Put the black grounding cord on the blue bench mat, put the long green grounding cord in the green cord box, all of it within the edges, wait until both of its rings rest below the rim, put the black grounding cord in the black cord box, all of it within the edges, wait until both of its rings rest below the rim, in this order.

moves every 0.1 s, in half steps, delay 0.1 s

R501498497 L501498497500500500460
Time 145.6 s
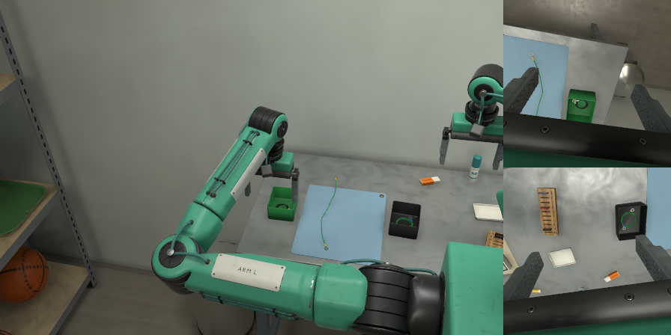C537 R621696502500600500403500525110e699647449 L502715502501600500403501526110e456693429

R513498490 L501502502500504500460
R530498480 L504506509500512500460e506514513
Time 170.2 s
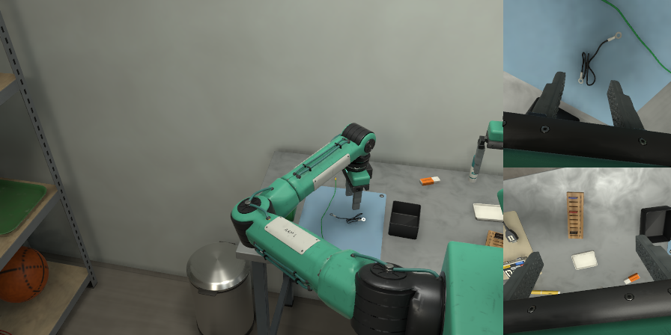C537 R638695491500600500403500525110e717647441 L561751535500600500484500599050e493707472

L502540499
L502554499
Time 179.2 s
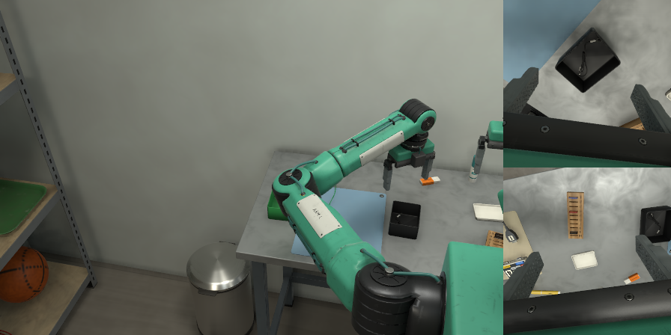C537 R638695491500600500403500525110e717647441 L596733531500600500595500532110e517698486

hold
hold
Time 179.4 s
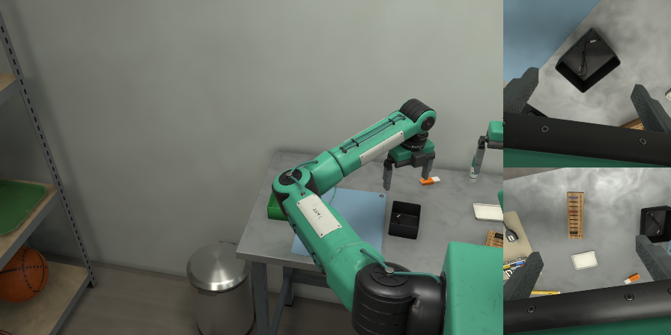C537 R638695491500600500403500525110e717647441 L596733531500600500595500532110e517698486

hold
hold
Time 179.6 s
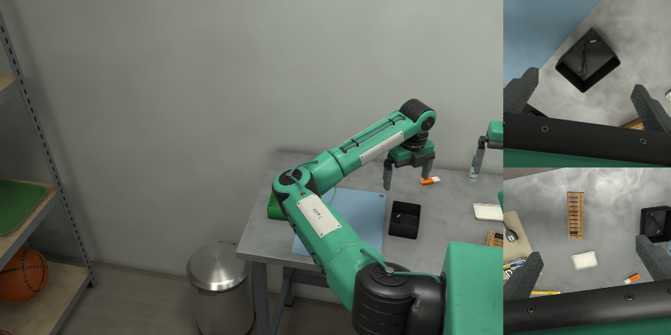C537 R638695491500600500403500525110e717647441 L596733531500600500595500532110e517698486

done
